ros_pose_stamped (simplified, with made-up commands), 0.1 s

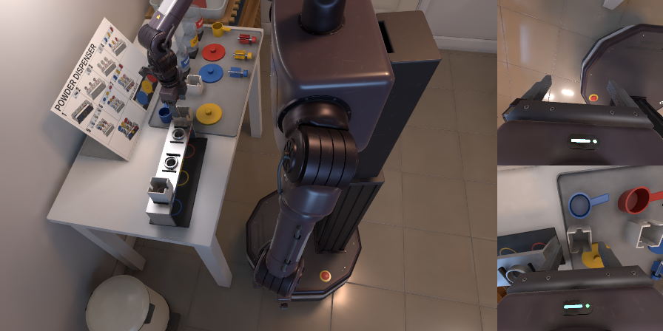R 449 -286 852, 0 0 -100, -21 -98 0, 69. L 116 274 472, 0 0 -100, 0 -100 0, 110. Base. Camera 168 521 1807, 4 -50 -87, -100 2 -6
right_pose: {position: {x: 0.4486, y: -0.2855, z: 0.8522}, orientation: {x: 0.994, y: -0.107, z: -0.001, w: 0.001}}
right_gripper: {position: 0.0690}
left_pose: {position: {x: 0.1160, y: 0.2736, z: 0.4720}, orientation: {x: -1.000, y: 0.000, z: 0.001, w: 0.000}}
left_gripper: {position: 0.1100}
base: {forward: 0.0000, left: 0.0000, turn_left: 0.000}

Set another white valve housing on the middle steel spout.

right_pose: {position: {x: 0.4483, y: -0.2855, z: 0.8498}, orientation: {x: 0.994, y: -0.107, z: -0.001, w: 0.000}}
left_pose: {position: {x: 0.1159, y: 0.2737, z: 0.4720}, orientation: {x: -1.000, y: 0.000, z: 0.001, w: -0.001}}
base: {forward: -0.0001, left: 0.0001, turn_left: 0.000}
